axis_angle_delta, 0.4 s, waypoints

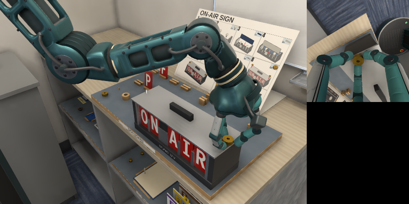R 502 -254 153, 0 0 -100, -77 64 0, 26, tips 0 -20 152, 19 11 152, -19 11 152. Base. Camera 220 -598 555, 25 78 -57, 94 -34 -6

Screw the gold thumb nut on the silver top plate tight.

position: 0.0 0.0 0.0; rotation: 0.01 0.02 -1.00 20.8; gripper: 0.6; thumb: 0.0 0.7 -0.2; index: -0.8 -0.4 -0.3; middle: 0.8 -0.5 -0.3
base: 0.0 0.0 0.0
